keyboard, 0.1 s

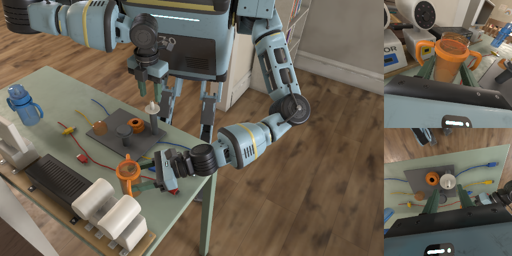R -122 560 721, -1 100 0, 88 1 -47, 44. L -161 683 495, -96 21 -16, -16 0 99, 59. Base. Camera 739, 1 70 72, 100 -1 0

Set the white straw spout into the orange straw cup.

R> f9 w1 x3 L> x6
